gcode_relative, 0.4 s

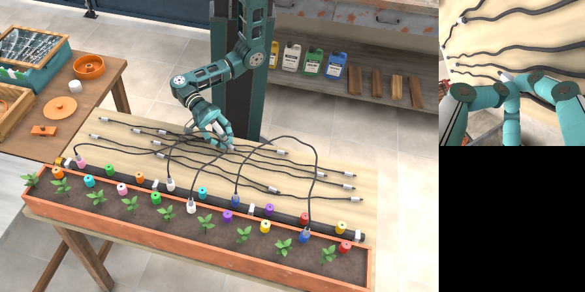R 332 -55 42, 44 61 -66, -71 -22 -67, 0, tips 0 0 146, 10 6 152, -10 6 151. Base. Camera 1105 -78 982, -63 0 -78, 0 100 0

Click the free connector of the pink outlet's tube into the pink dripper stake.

G91 G1 X-16.0 Y-115.3 Z31.5 A-22.7 B0.2 C-1.5 S42.7
M100 (thumb) 0.0 2.8 -2.7
M100 (index) -2.1 -1.6 -5.3
M100 (middle) 2.0 -1.5 -5.4
